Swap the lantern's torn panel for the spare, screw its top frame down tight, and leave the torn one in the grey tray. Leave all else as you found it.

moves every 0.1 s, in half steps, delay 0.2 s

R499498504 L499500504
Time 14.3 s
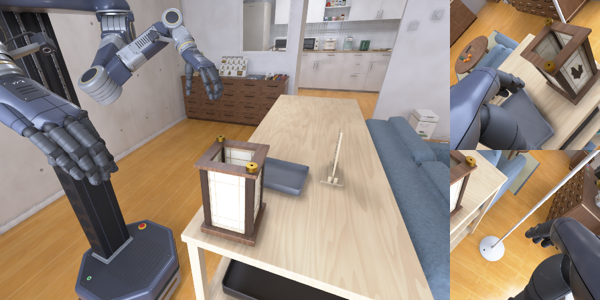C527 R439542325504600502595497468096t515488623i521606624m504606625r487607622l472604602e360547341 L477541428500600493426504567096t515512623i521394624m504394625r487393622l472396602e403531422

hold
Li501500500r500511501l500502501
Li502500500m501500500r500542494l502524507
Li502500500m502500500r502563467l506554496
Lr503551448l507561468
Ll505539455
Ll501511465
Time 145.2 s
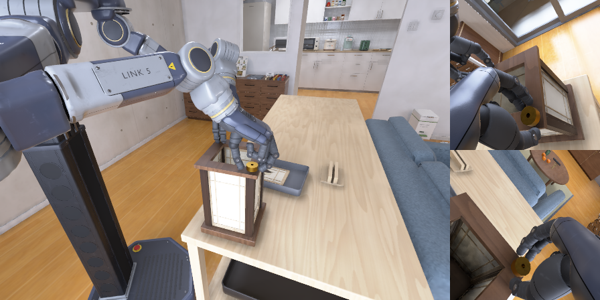C527 R511563355499600499600501506032t515523624i524570625m506570625r490541561l479540555e432513294 L494563395500600500494500600032t515477624i524430625m507430625r490459561l478459554e462540484

R500498500502426498500r500500502l500500502 L498500502500426500500r500500502l500500502
R500498500502426500500r500500502 L498498500500426500500r500500502
R499496504502426500500r500500502e524544513 L498498502502426500500r500500502
R499498504500418500500e540566524 L498500502502418500500l501500501
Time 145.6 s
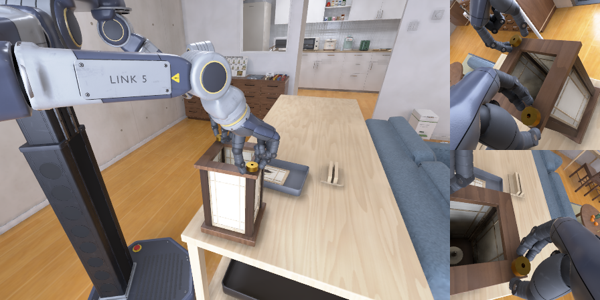C527 R511563354500600499580501560032t515523625i524570625m506570625r490541564l478540558e429504292 L494563395500600499439501580032t515477624i524430625m507429625r490459564l478460558e457545484

R498500502500402500500r500500501 L498502502500404500500r500501501
R498498502500398500500 L500500502500400500500e514490421
R497498504500408500500 L498500502502408500500
R497498504500436500500t500506500i500495500m500495500 L497498504502434500500t500495500i500505500m500505500
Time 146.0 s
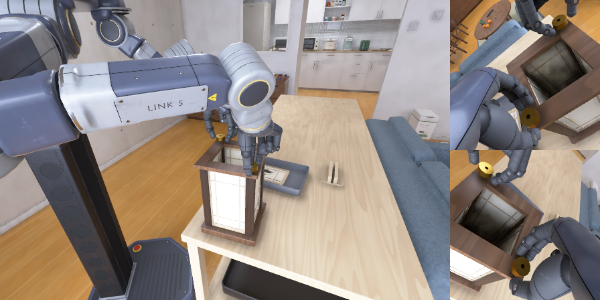C527 R511563354500600500529500596032t515523625i524570625m506570625r490541565l478540559e438514296 L494563394500600499404500529032t515477624i524430625m507429625r490459566l479461559e457547472

R498498502500470500500 L495498503502470500500
R498498502498494500500t500506500i500495500m500495500 Li500505500m500506500
Rt500505500i500495500m500495500 Lt500501500i500505500m500506500
Rt500500499i500495500m500497500 L498500502500502500500i500505500m500506500
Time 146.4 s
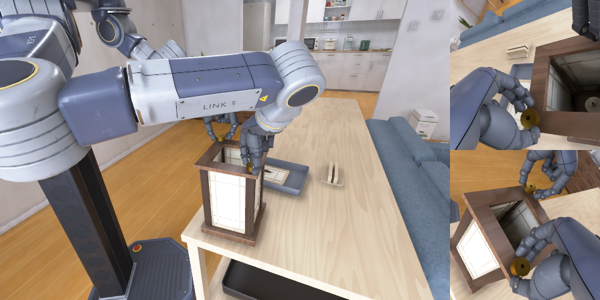C527 R512563354500600501481499598024t515527625i524566625m506566625r490541566l478540559e449513301 L494563394500600499402500481026t515474624i524433625m507433626r490460566l479461560e459545461

R498498502500502500500t500503499i500499499m500499499 Li500501500m500506500
Rt501508498i499498499m500498498r500500499 L498500502500502500500t500496499i499502499m500502499
Rt501513497i499497499m500496498r500500497l500500498 Lt501491499i499503499m500502498r500499498l500500498
R498498502500518500500t501510498l501500497e485494491 L496500501500520500500t501489498i499505499m499503498r500500497
